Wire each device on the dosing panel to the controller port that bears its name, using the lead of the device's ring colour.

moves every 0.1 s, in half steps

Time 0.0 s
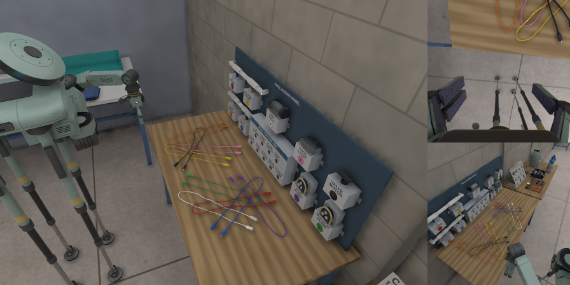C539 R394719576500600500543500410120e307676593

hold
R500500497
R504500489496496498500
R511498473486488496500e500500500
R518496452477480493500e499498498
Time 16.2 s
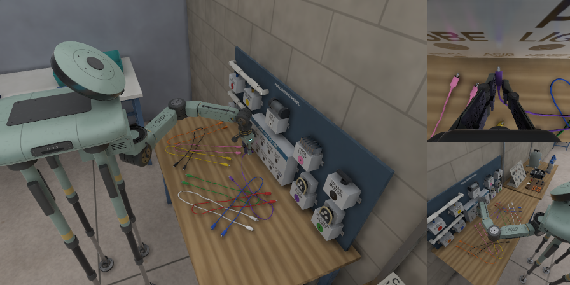C539 R548754543518598507535500406013e451700567

R528500509500500497500
R519500508
R516500507
R515500506
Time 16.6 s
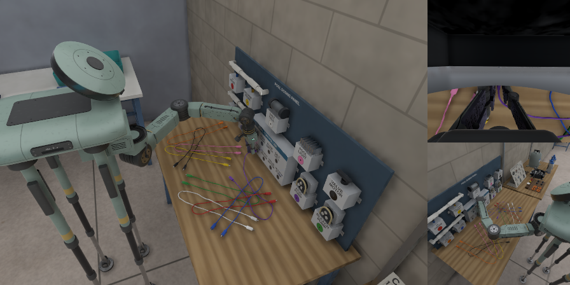C539 R553754545519598507535500406013e455701566

R514500504
R514502504
hold
hold
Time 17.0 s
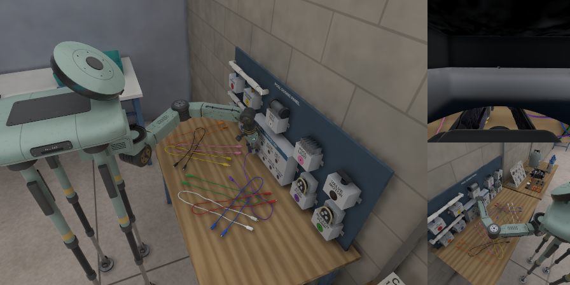C539 R554754545518598507535500406013e456701565

R517502505
R522502508
R522502508
hold
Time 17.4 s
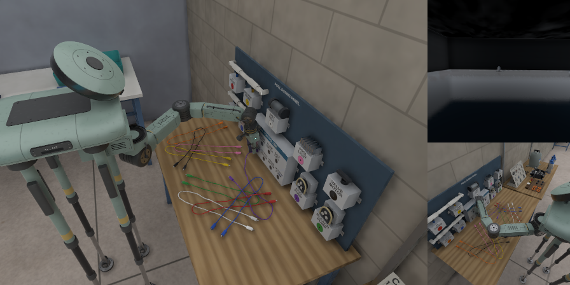C539 R555754545517598507535500406013e457701564

R510502502
R507502502
hold
hold
R503500500e498492501
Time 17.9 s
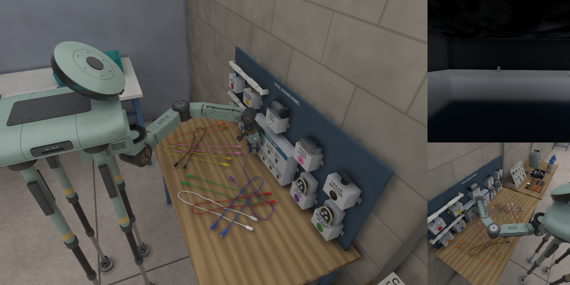C539 R555754545518598507535500406013e457701564

R499500498
hold
R499500498
R499500498
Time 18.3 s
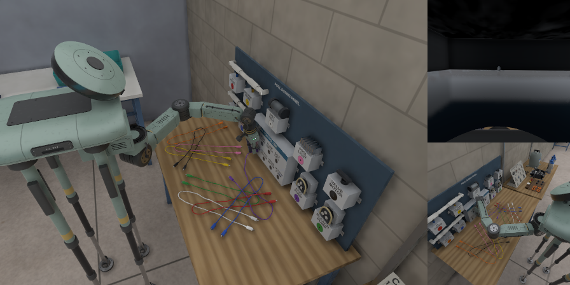C539 R555754545520598507535500406013e456700565

hold
R499500498500500500517
hold
hold
hold
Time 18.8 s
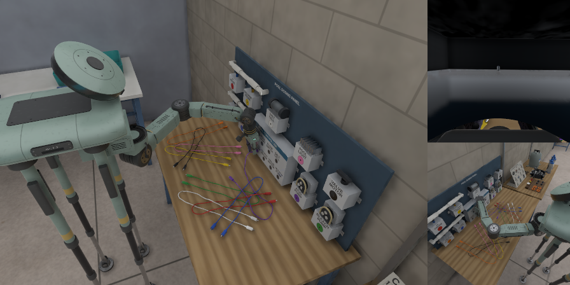C539 R555754545520598507535500406026e456700565

hold
hold
R497498500
R485484497
R468468498
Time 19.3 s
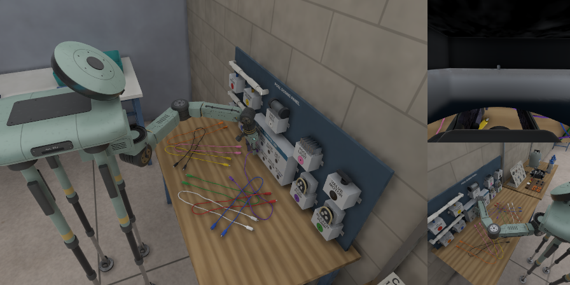C539 R553753545519598507535500406030e455699565

R438456512
R412458535e418478535
R406468562500498503500e404484537
R414478585e409492530
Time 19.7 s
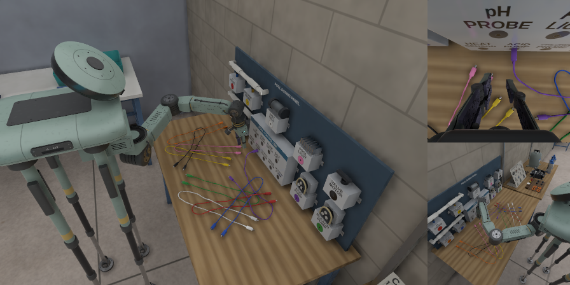C539 R538745552520598508536501407030e439696572

R427488597497496503500e416502524
R437492607e429502516
R443496615500496503500e438504512
R450498617500496503500e452506508
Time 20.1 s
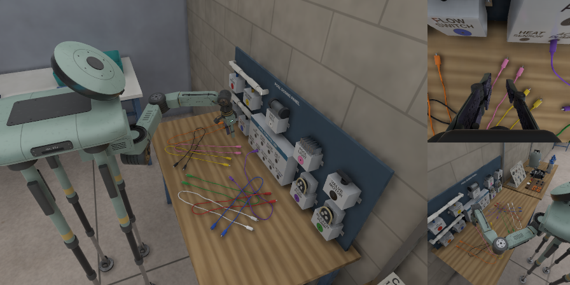C539 R524743573518598507538500408030e423696576

R458502616500496503500e465504505
R461504621501496502500e475506504
R466508620501496502500e487510503
R469510625501496502500e501508502
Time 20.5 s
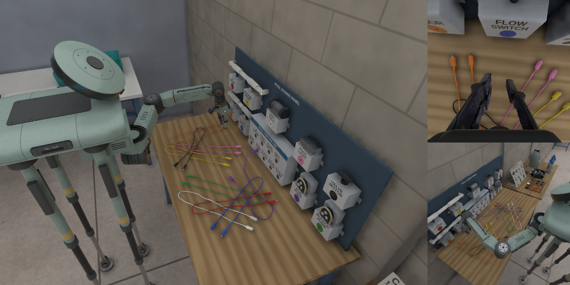C539 R515744599517598507541500409030e417698577

R478514620501496502500e514506499
R487516618501496502500e530504496
R497520611e546506494
R505526599
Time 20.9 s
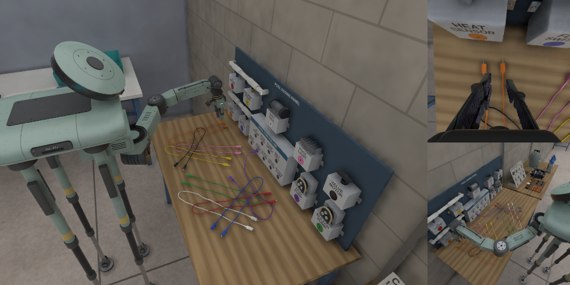C539 R512747623516599507543499410030e424699576

R510526567503498500500
R510522535
R508514514
hold
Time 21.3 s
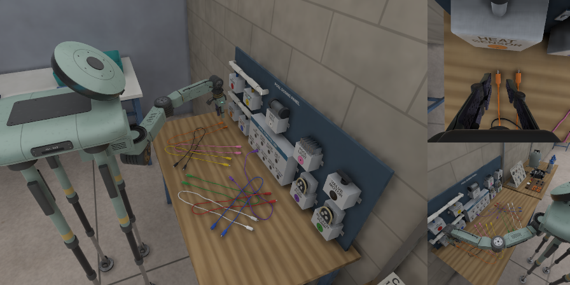C539 R513752633515599507543500410030e432701575

hold
hold
R492512496500498500500
R482528494500496500500
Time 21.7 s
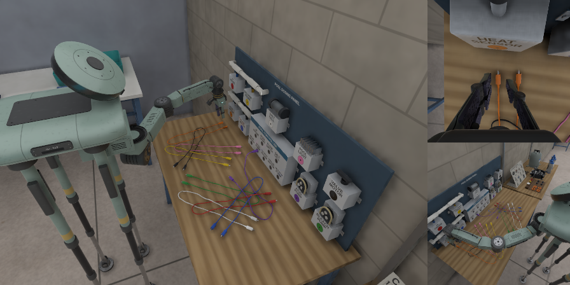C539 R513752633515599508544501410030e431702575

R481542492
R488548494500498500500
R495548497
R499538498e496514501
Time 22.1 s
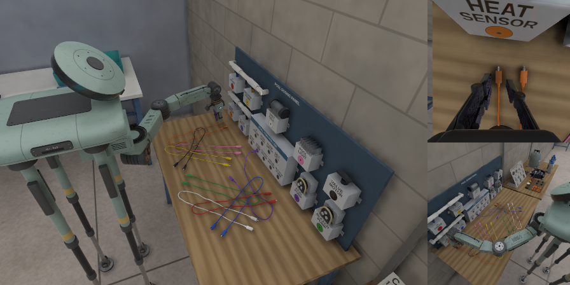C539 R510762631515598508546501411030e426707576

R500526500
R500516500
hold
R500502500
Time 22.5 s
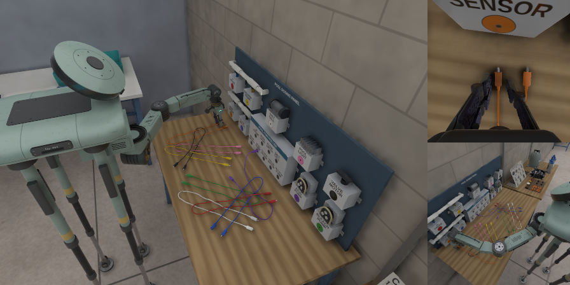C539 R510766631515599508545501411030e425709576

R500500500500498500470
hold
hold
hold
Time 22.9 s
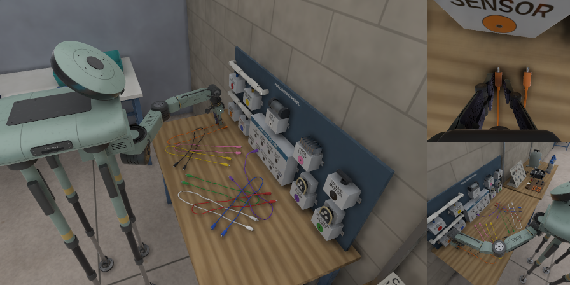C539 R510766631515599509546501411015e425709576

hold
hold
hold
hold
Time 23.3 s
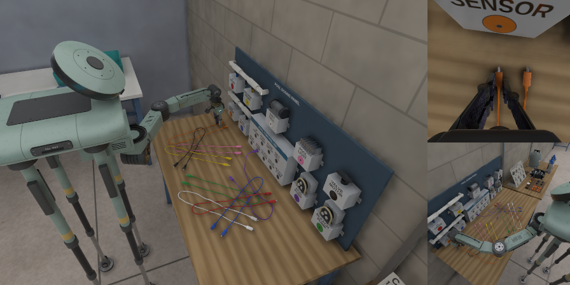C539 R510766631515599508546501411013e425709576

hold
hold
R498496501
R493482498
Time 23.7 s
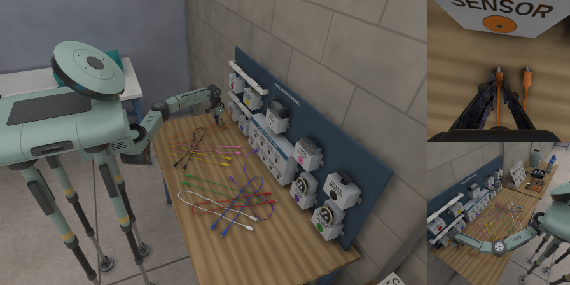C539 R510765631515599508546501411013e425709576

R488462494500502500500
R479432494510506502500
R472414494519508508500e457444501
R476426496528512509500
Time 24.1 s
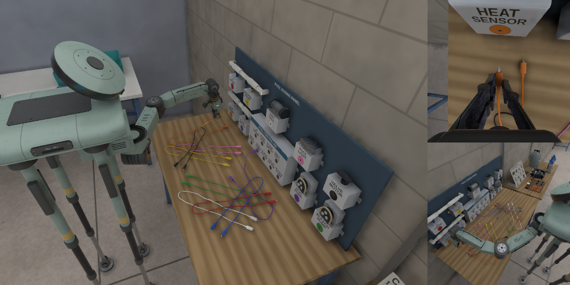C539 R505751630513598517542511410013e419702577

R488462502532514511500
R520504515528512509500
R546530522521510506500
R546532519511506504500
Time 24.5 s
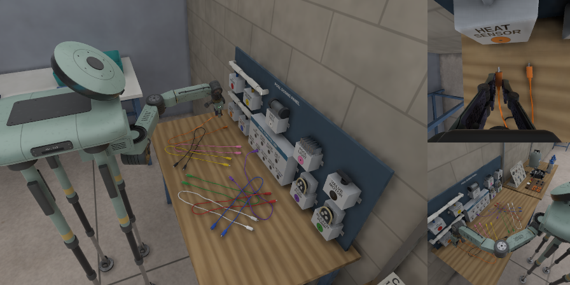C539 R510752633509594533533528410013e420699576

R533522512
R515508506
hold
hold
hold
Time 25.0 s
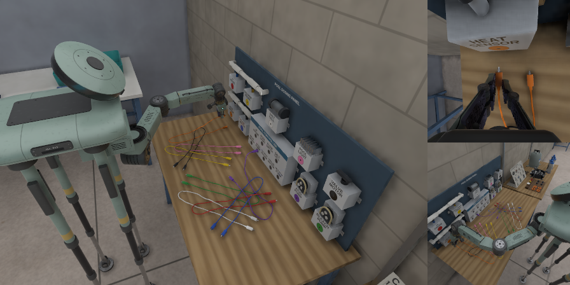C539 R513754634509594534533529410013e425700576

hold
hold
hold
R498502501
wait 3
R519500508
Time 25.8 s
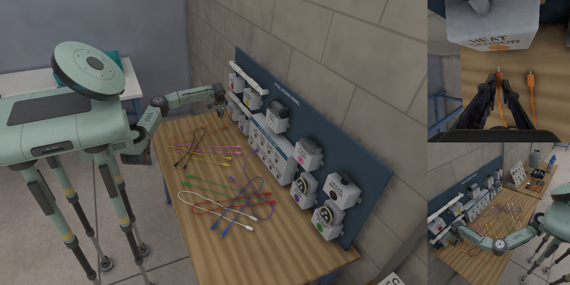C539 R513754634509594534533529410013e425700576

R537500514e545496489
R541502513
R529500510
R519498508
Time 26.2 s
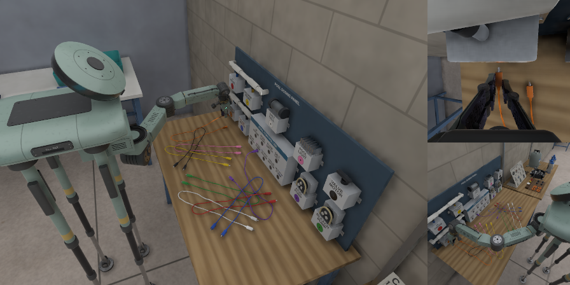C539 R519754637509594534533529410013e434700574

R516498507
R518500506
R518500506
R519500508
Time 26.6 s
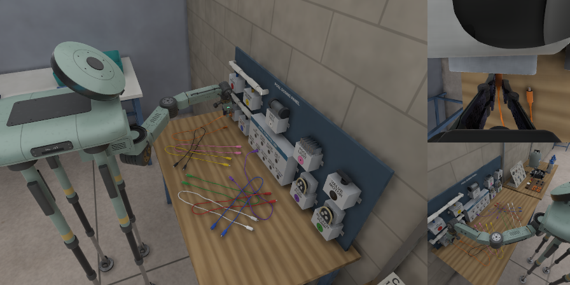C539 R522754638509594534533529410013e439701572

R520502509
R519502508
hold
hold
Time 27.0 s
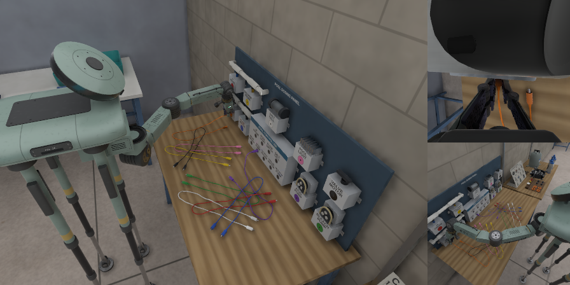C539 R523754638507594533533529410013e442701571

R504502502
R497502500
R494502499
hold
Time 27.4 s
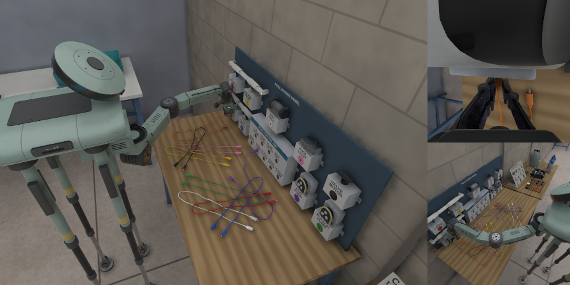C539 R523754638509593534533530410013e439701573

hold
R497500500500500500517
hold
hold
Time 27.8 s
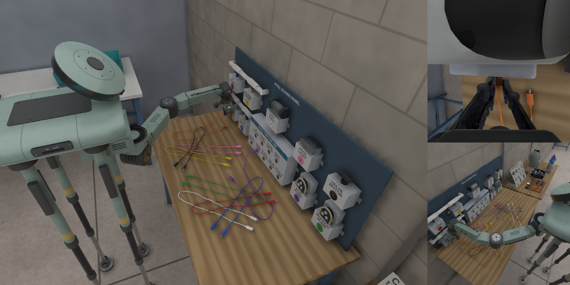C539 R523754638510593535533530410017e438701573

hold
hold
hold
R499498498
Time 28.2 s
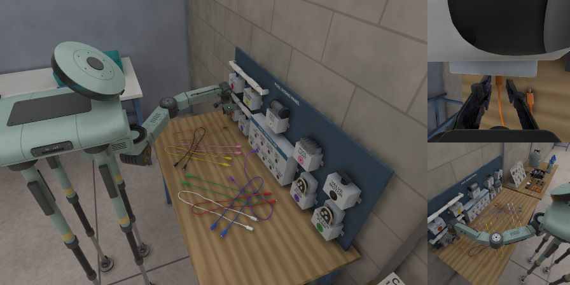C539 R523754638510593534533530410030e438701573

R490484488
R477468472
R462456440497502500500e430468515
R456460410494508499500e412466515
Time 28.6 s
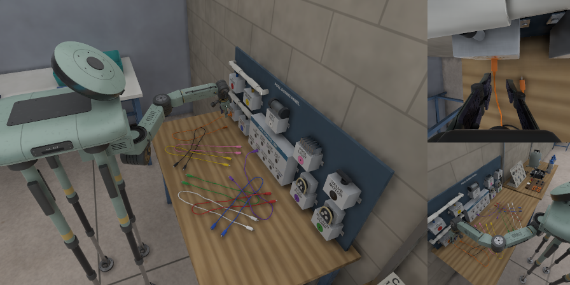C539 R517747630510594534532529410030e430697575

R461470388492518499500e415480512
R471480372487526500500e425488506
R486488368484528500500e448496503
R494494369483528501500e468502502
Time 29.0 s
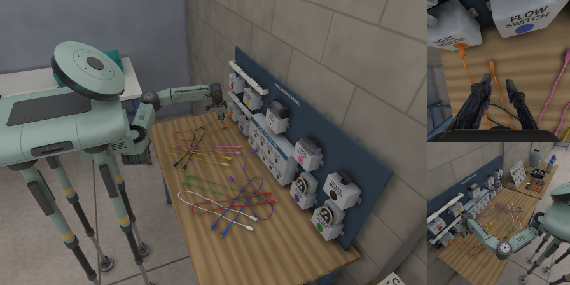C539 R512743604516596524516522404030e414694576

R504498368483528501500e486506501
R511502368484528503500e498510501
R516508364484530503500e516508500
R521508367484528503500
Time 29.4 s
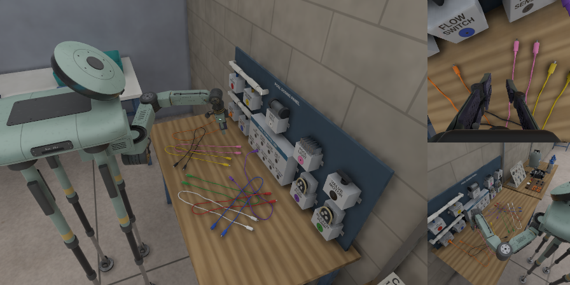C539 R515744576519598511496512401030e413695577

R524512367484528503500
R528516372485528504500e547514498
R529524379488526504500e553512496
R527528399490522503500e552516494
